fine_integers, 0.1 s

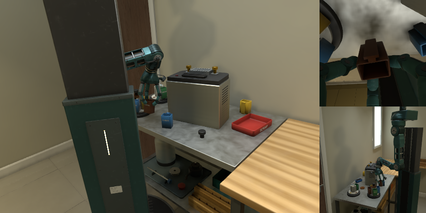R 137 -172 107, -18 22 -96, -98 -9 17, 37, tips 0 -33 152, 30 17 152, -11 6 149. Base. Camera -878 -137 470, 93 -9 -36, -12 -99 -9
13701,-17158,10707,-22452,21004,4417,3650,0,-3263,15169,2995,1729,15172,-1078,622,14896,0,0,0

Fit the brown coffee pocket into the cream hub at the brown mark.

16642,-17146,14307,-21527,21809,4673,2141,0,-2261,14826,1667,928,14716,-664,414,14682,-26,0,1
